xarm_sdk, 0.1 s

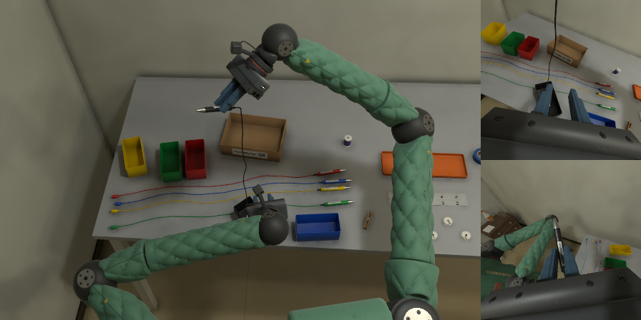R 684 -81 1375, 0 82 -57, 100 0 0, 13. L 592 -133 1012, 75 -31 -59, -38 -93 0, 31. Camera -131 280 2349, 53 -26 -81, -50 -86 -6
right.set_servo_cartesian([683.8, -80.5, 1375.4, 179.6, -55.0, 90.6])
right.set_gripper_position(98)
left.set_servo_cartesian([591.9, -133.2, 1011.8, 179.7, -54.0, -22.0])
left.set_gripper_position(242)

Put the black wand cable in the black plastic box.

right.set_servo_cartesian([684.2, -80.6, 1375.3, 179.6, -55.0, 90.5])
right.set_gripper_position(3)
left.set_servo_cartesian([629.0, -138.4, 1003.6, 179.6, -53.2, -22.0])
left.set_gripper_position(441)
